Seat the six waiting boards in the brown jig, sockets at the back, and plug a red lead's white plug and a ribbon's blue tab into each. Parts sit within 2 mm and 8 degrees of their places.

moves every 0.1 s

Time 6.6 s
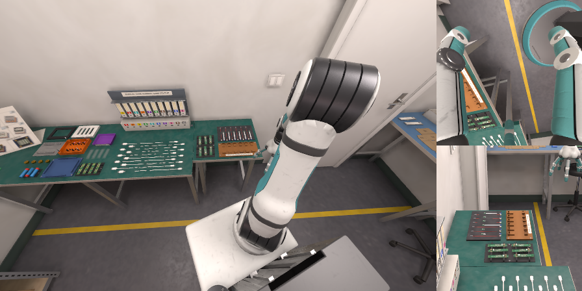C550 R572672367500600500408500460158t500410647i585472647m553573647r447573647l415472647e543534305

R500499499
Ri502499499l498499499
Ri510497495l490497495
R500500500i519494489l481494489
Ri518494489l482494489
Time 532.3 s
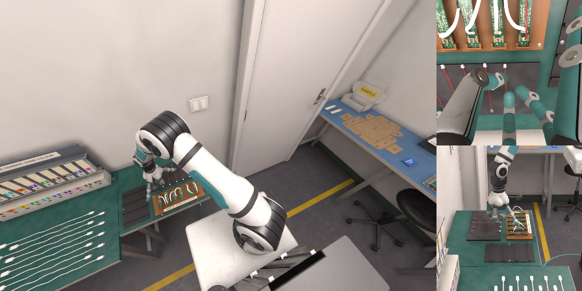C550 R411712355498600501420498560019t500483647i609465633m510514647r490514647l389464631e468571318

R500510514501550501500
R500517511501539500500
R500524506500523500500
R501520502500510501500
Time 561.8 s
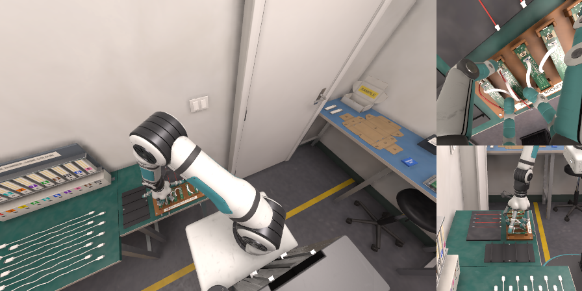C550 R424718336496599509540510409050t500461650i613464629m518524646r482524646l387463629e468565310

R495475513497500498500t500514496m499500500r500499500
R493475517495504498500t500515497m497497500r502497500
R493479518494510498500t500514498m495494500r505494500
R495485515495517499500t500506499m494492500r506492500
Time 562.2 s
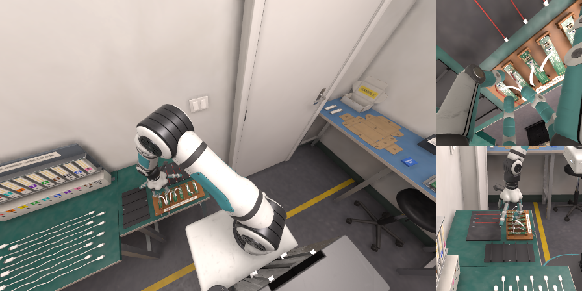C550 R420708344499600502530502405032t500479647i613464629m515521646r485521647l387463629e472562312

R499492510497524500500t500505500m496494500r504494500
R501497508499535500500t500503500m497496500r503496500
R503499508499546500500t500501500m500499500r501499500
R503500508500551500500t500504498i497500502m498496498r503497498l502501502
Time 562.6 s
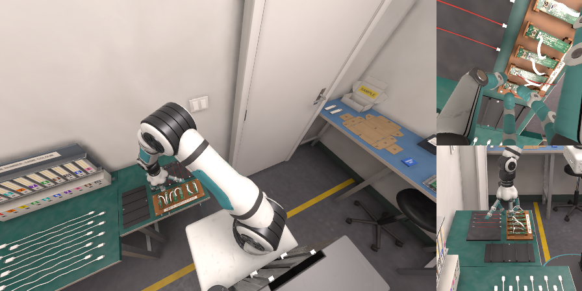C550 R421707348500600500471500404023t500481646i613464629m512516646r488516647l387463629e473563315

R503501507500551500500t500501500i499500500m499498500r501498500l500501500
R503502507500551500500t500502499i499500500m499498499r501498499l501501501
R503502508500552500500t500502499i496502504m499498499r501498499l503501503
R502503510500552501500t500499500i502500499m500501500r500501500l499499499
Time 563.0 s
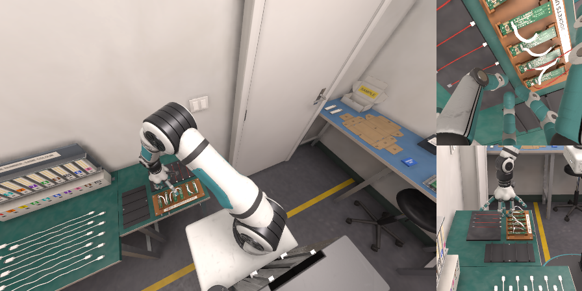C550 R421708351500600500412500453017t500484645i610464631m510513645r490513645l389464631e473564317

R501504511500551501500t500502500i500500501m499499500r501499500l501500501
R501504511500551501500t500502499i496501503r501498499l503501502
R501504512500552501500m499498499l505502504
R500505513500552501500t500497501i503499497m500501501r499501501l497499497
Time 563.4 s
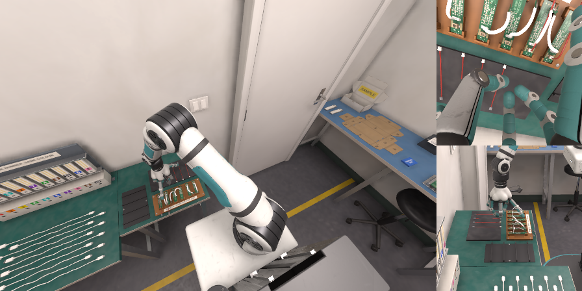C550 R421710356499600500402499521014t500486644i607465634m510513645r491512645l392465633e473567320

R500506514500551501500m501501501
R500509514500550501500t500497502
R500512513501548501500
R500519509501535501500
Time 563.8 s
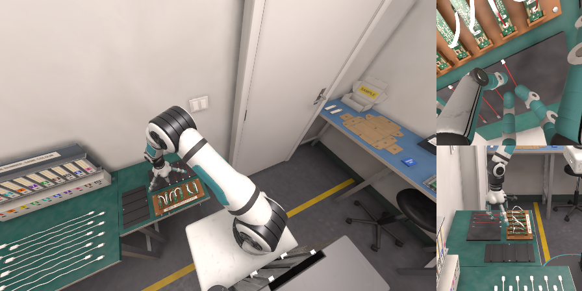C550 R420716363499600502450497587019t500482647i613464629m510514646r490514646l387463629e471571323

R500524504500518500500
R501517501500507500500
hold
hold
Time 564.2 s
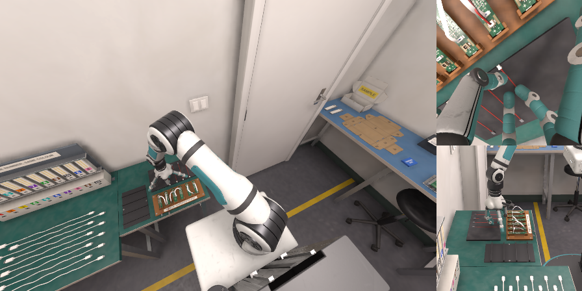C550 R420722364499600502460498591019t500482647i613463629m510514646r490514646l387463629e469577325

R501499500
R501500500
R501503499
R502507498500501500500
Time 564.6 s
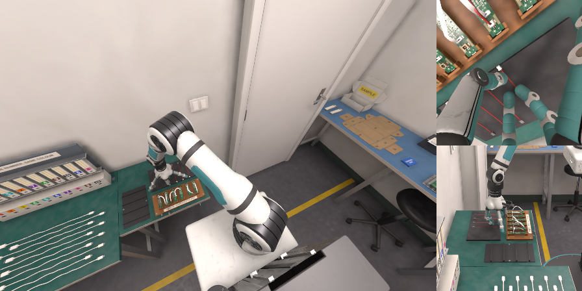C550 R420723363499600502460498591019t500482647i613463629m510514646r490514646l387463629e469577326

R502507499
R501504499
R501502499
R502502499
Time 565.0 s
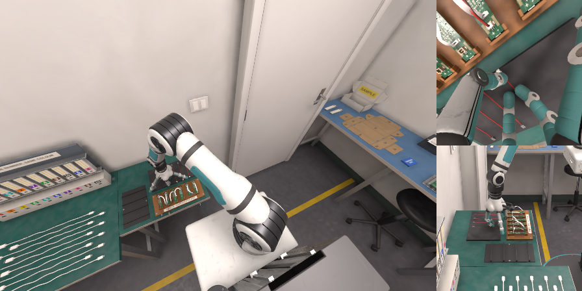C550 R420725363499600502460498592019t500482647i613463629m510514646r490514646l387463629e468579326

R502501498
R503499497
R503499496
R502499496
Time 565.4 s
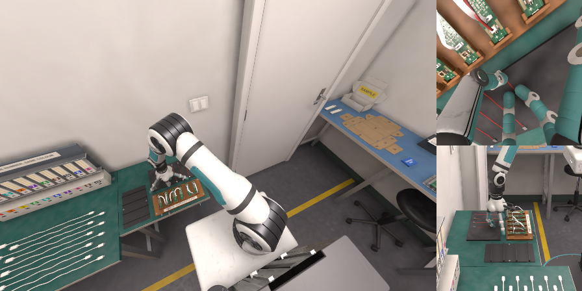C550 R421726362499600502460498592019t500483646i613463629m510514646r490514646l387463629e468579326

R502497497
R502496499
R502497498
R502499496
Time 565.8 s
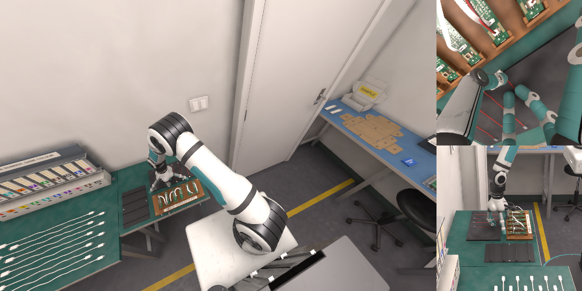C550 R421725361499600502460498592019t500482647i613463629m510514646r490514646l387463629e468578325

R503499496
R503499496
R502500497
R501502499
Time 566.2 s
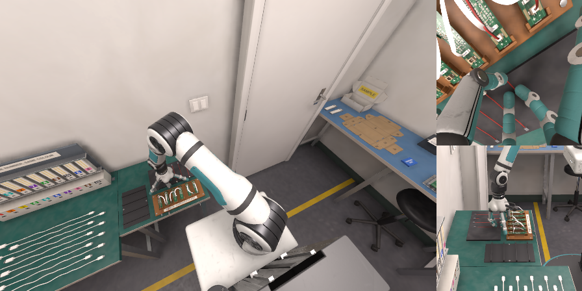C550 R422725360499600502460498592019t500482647i613463629m510514646r490514646l387463629e468578325

R501502500
R502502500t500501500m499500500r501500500
R502501499t500502500m499499500r501499500
R502499498t500504498i498501502m498498499r502498499l502501502
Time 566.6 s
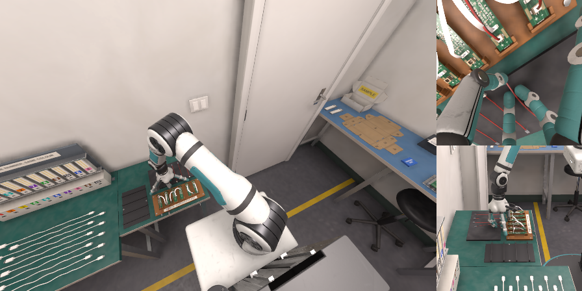C550 R422727360499600502460498592017t500484647i613463629m510513646r490514646l387463629e468578325

R501499497t500505498i494502505m498497499r502497499l506502505
R501499498r502497499l506502505
Ri494502505m499498499r501498499l506502505
Rt500498502i504498496m501501501r499501501l496499496
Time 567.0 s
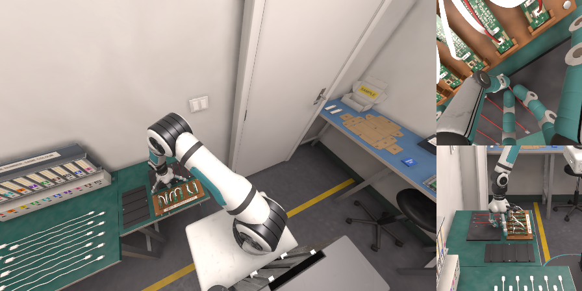C550 R422727359499600502460498592011t500488645i607465634m508511645r492511645l393465634e468578325

R502497499t500498501m500501501r500501501
R501496500t500502499i502499499m499499499r501499499l498499499
R501495500i497501503m498498499r502497499l503501503
R501495500i494502505l506502505
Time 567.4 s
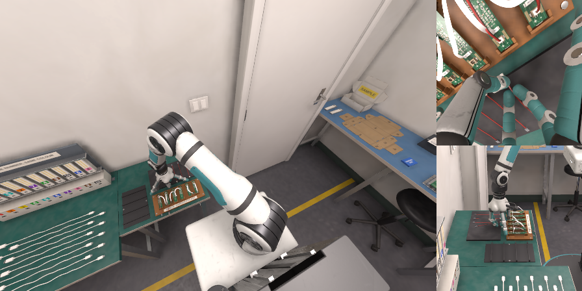C550 R422725359499600502460498592009t500488645i609464633m508510645r492510645l391465633e468577325

R501494501t500497501i503499498m501502501r499502501l498499498
R501494501t500500501i503499497m499500500r501500500l495498495
R501494501t500502499i498501501m499499499r501499499l496499497
R501494500t500503499i495502505l502501502
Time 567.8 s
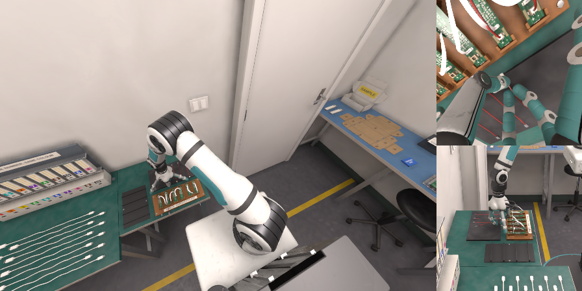C550 R422723360499600502460498592009t500488645i609464632m508510646r492511646l390464632e469576324

R500495500i495502504l506502505
Ri494502505l504501504
R501499500
Ri495502503l502500501
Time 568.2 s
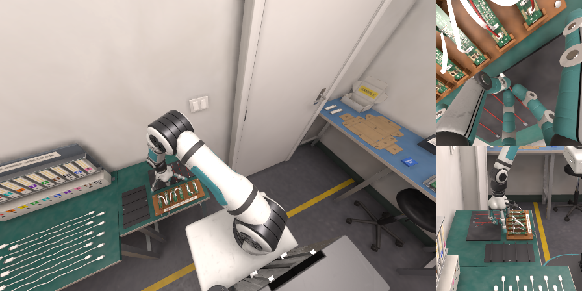C550 R422722360499600502460498592007t500490644i602467638m508510645r492510645l395466636e469575324

Rt500501499i497501502m498499499r502498499l501500501
R501498499t500503498i496501503m497497498r503497498l501501501
R501497499t500503498i494502504r503497498l501501500
R501497500l501501501
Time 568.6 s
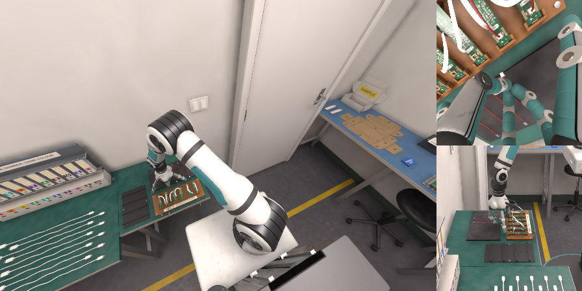C550 R422722360499600502460498592003t500492643i596469642m507508644r493508644l399467639e469575324

R501497500i497501502l502500501
R501497500i498501501l505501503
R502497499l503501502
R502497499l503501502
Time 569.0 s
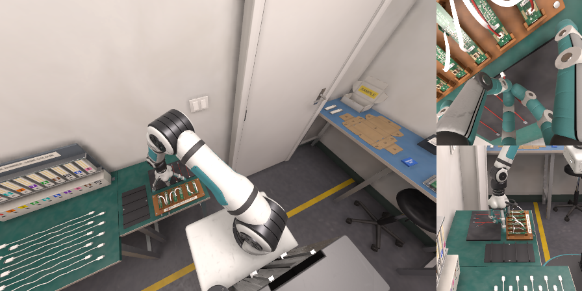C550 R422721360499600502460498592002t500493642i593470644m507507644r493507644l402468641e470575324

Ri498500501l503501502
Ri498501501l502501501
hold
Rl501500500
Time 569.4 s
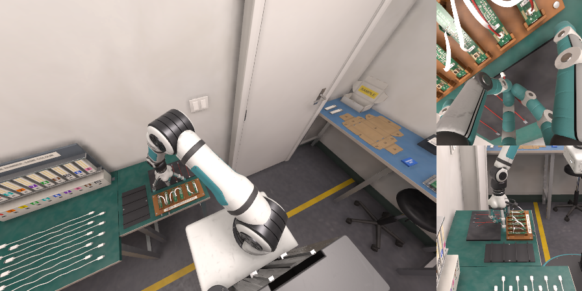C550 R422721360499600502460498592002t500493642i592471644m507507644r493507644l405469643e470574324

Rt500501500i498500500m497499499l502501501
Rr502498499l503501501
Ri498500501m497498499l503501502
Rt500501500r503498499l503501501
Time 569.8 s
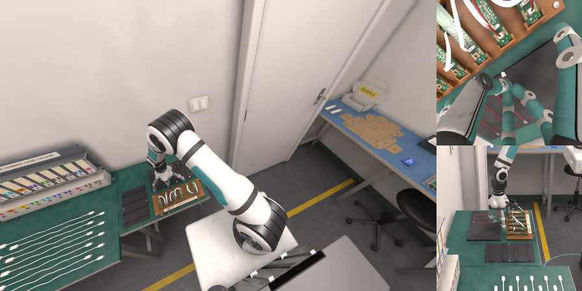C550 R422721360499600502460498592001t500493643i590471645m507507644r493507644l408470644e470574324

Rl503501501
Rt500502499
Rr503498498
R501498500m497498498l501500500
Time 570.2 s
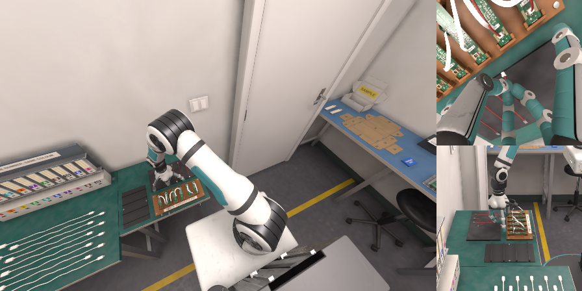C550 R422721360499600502460498592000t500494643i589471646m507506644r494506644l411471645e470574324

R501493500
R501486500
R501476499
R502468499500498500500m497499499
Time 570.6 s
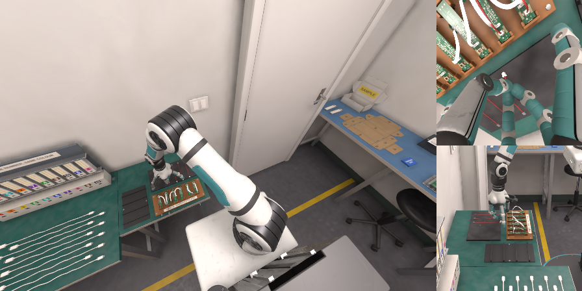C550 R422713360499600502460497592000t500494643i589471646m506506644r494506644l411471645e472570322

R503467497500485500500
R504472496500470500500
R505482495500460499500
R505489494500454499500
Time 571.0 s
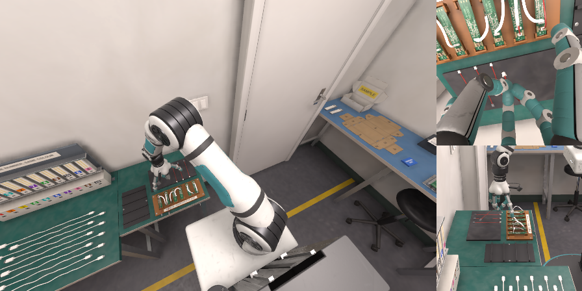C550 R423703358499600502421498562000t500494643i589471646m506506644r494506644l411471645e476562319

R505494494499452500500
R505496494499452500500
R505497494500453502500
R504497494499456503500
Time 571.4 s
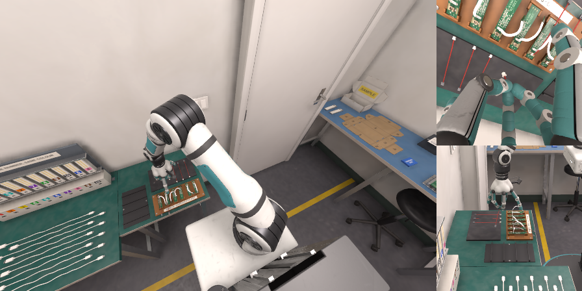C550 R425702356496600499400496494000t500494643i589471646m506506644r494506644l411471645e478560318

R504498495498460504500
R504499495496463505500
R503499495495464505500
R502500495494464505500
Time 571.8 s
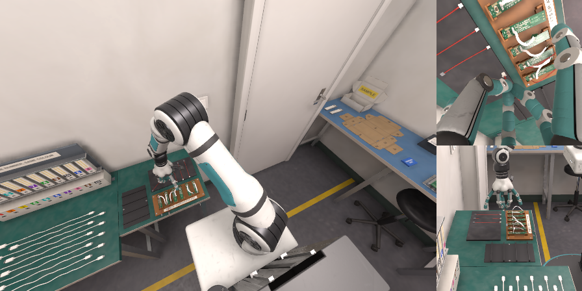C550 R425701353492599489420488441000t500494643i589471646m506506644r494506644l411471645e480559319

R502500496493464505500
R502500496491462505500
R501501495488458503500
R500502494486458501500
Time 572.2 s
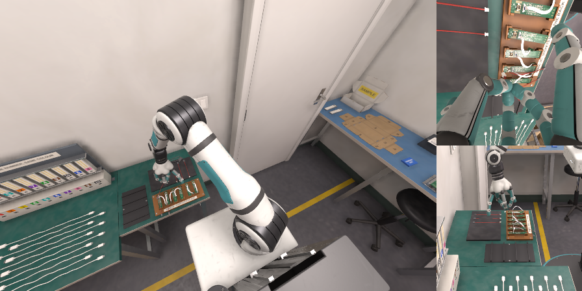C550 R426702351499595470468472410000t500494643i589471646m506506644r494506644l411471645e478564324

R500504494487462500500
R501505495490468499500
R501506495493476498500
R502509496495485498500
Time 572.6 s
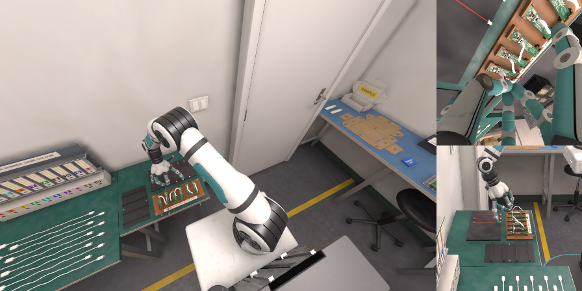C550 R426704349516591461505459409000t500494643i589471646m506506644r494506644l411471645e472575327

R503516497498493499500
R503521498
R503522498500499500500
R503518498
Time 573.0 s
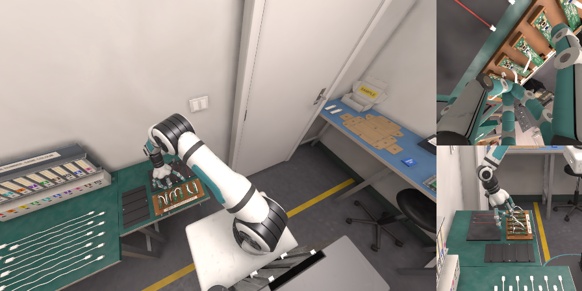C550 R427713348520589460511457410000t500494643i589471646m506506644r494506644l411471645e469582329

R502509498
R501501499
hold
hold
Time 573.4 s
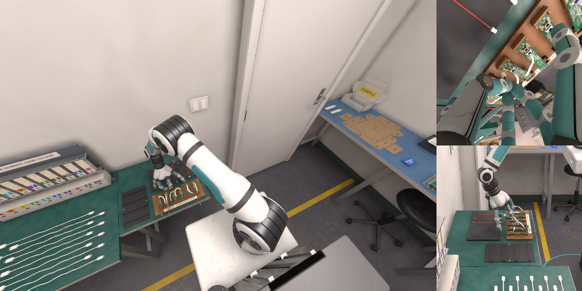C550 R427716347520589460511457410000t500494643i589471646m506506644r494506644l411471645e468584329

hold
hold
hold
hold
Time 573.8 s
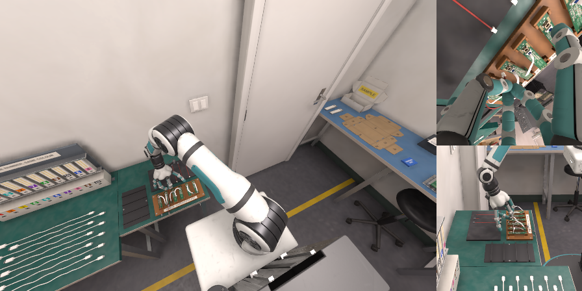C550 R427716347520589460511457410000t500494643i589471646m506506644r494506644l411471645e468584329

hold
hold
hold
hold
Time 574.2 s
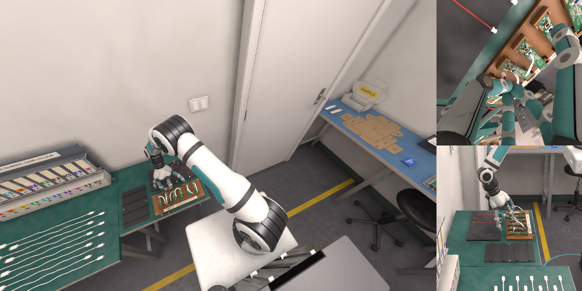C550 R427716347520589460511457410000t500494643i589471646m506506644r494506644l411471645e468584329

hold
hold
R503499499500496503500
R506500499501492506500
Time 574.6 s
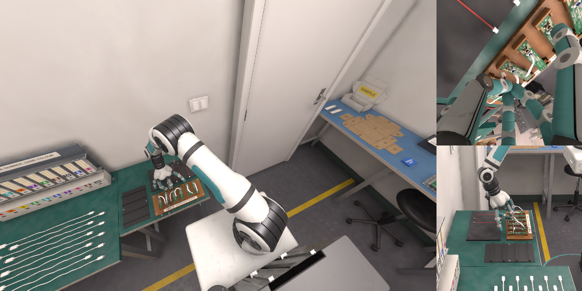C550 R428716347518590461516458411000t500494643i589471646m506506644r494506644l411471645e469583329

R507500498501491507500
R507500498500491507500
R507500499500492507500
R507501498500492507500
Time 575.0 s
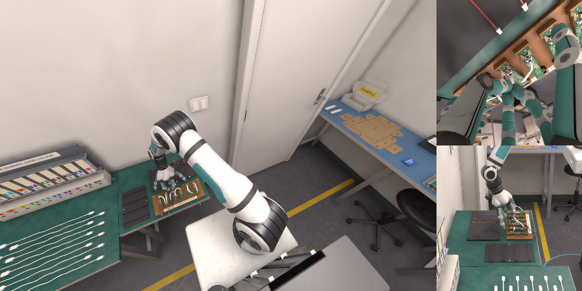C550 R430716347514592463532461414000t500494643i589471646m506506644r494506644l411471645e470579329

R507501498499491506500
R506500499499491506500
R504500499
R503500498500499501500
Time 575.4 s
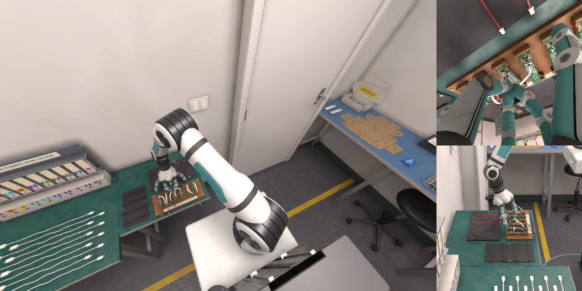C550 R432717347511593464543463418000t500494643i589471646m506506644r494506644l411471645e472578329

R502500497
R501500498
R502500498
R503500498
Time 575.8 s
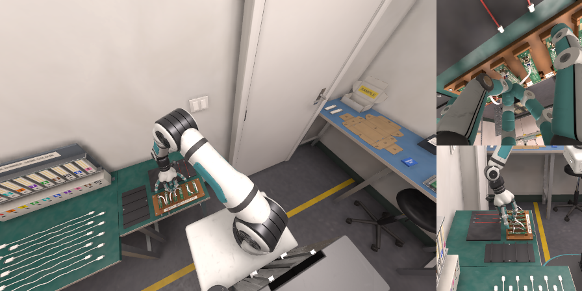C550 R432717346511592464543462418000t500494643i589471646m506506644r494506644l411471645e472577329

R503500499500501501500
R503499500500502501500
R503499500500502500500
R502499500499502500500
